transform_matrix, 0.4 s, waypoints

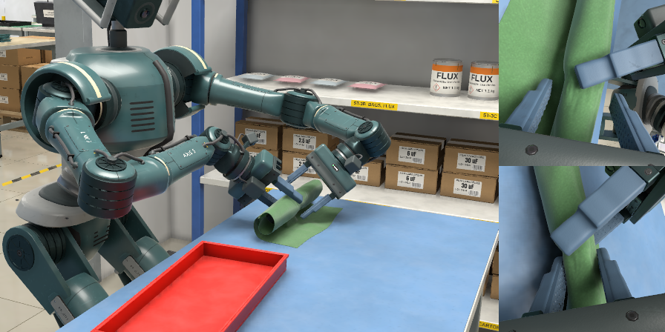R 451 -9 46, 63 49 -61, 70 -2 71, 33. L 452 15 46, -63 -48 -61, -70 2 71, 64. Base. Camera 944 -1285 490, -40 88 -26, 91 42 2
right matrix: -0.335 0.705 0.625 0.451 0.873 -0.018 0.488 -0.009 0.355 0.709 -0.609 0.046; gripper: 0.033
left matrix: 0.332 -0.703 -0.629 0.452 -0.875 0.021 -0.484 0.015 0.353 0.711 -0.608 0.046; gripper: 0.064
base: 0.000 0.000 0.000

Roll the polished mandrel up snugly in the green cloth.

right matrix: -0.257 0.832 0.491 0.441 0.868 -0.024 0.495 -0.008 0.424 0.554 -0.717 0.037; gripper: 0.023
left matrix: 0.252 -0.832 -0.494 0.451 -0.874 0.024 -0.486 0.040 0.416 0.554 -0.721 0.050
